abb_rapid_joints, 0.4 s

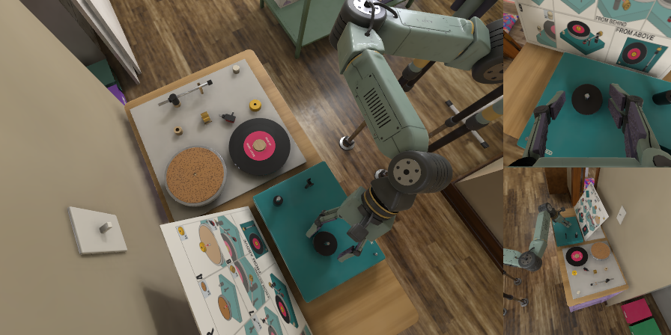R joints 51 98 -79 111 -109 77 58, 825 53 90, 59 6 -80, 9 -100 -1, 72. Torso joints 618. Base. Camera 944 -44 683, -16 -24 -96, -76 65 -4
MoveAbsJ [51.1,98.0,-78.8,110.6,-108.9,76.6,57.8], vmax, fine, tool0;
g_MoveTo 72.4;
Set_torso [617.8];
Set_base [0.0,0.0,0.0];

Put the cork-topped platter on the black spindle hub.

MoveAbsJ [50.2,102.2,-73.9,107.0,-103.2,80.0,54.9], vmax, fine, tool0;
g_MoveTo 90.1;
